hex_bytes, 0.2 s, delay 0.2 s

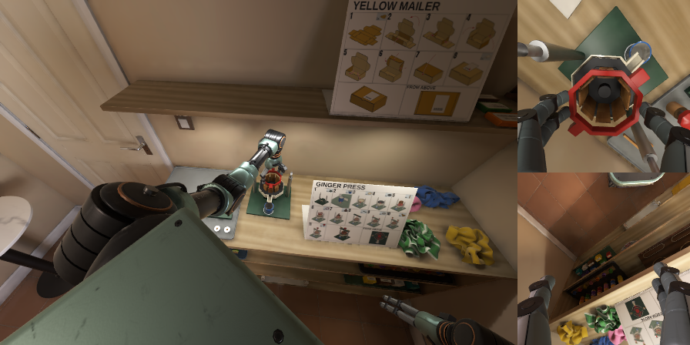R 445 669 17, 17 97 19, -75 0 66, 126, tips 0 -75 146, 12 74 147, -12 74 147. L 68 677 581, 1 100 1, -81 2 -58, 89, tips 0 55 146, 12 -51 147, -12 -51 147. Base. Head 41 48. Camera 1705, 0 74 67, 100 0 0

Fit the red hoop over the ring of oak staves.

80080080080080080000080080080080080080080080080080980283D800800800692800800800800800800800800800800800800800800
